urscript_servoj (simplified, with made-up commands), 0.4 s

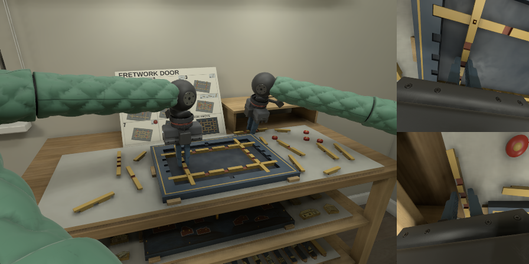R joints 82 42 -75 94 71 -89 139, 904 -224 32, 30 0 -96, -96 0 -30, 21. L joints 108 40 -106 112 101 -81 69, 712 111 40, 0 0 -100, 0 -100 0, 11. Torso joints 451. Base. Camera 65 253 416, 88 -26 -39, -29 -96 -1
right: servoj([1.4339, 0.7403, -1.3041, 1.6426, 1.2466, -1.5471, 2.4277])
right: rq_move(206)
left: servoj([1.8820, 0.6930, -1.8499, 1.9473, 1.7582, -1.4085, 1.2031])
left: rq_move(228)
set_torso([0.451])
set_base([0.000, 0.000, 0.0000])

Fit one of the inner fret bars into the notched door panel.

right: servoj([1.4328, 0.7391, -1.3046, 1.6392, 1.2491, -1.5487, 2.4256])
right: rq_move(205)
left: servoj([1.8834, 0.6890, -1.8630, 1.9456, 1.7588, -1.3987, 1.2025])
left: rq_move(255)
set_base([0.000, 0.000, -0.0004])
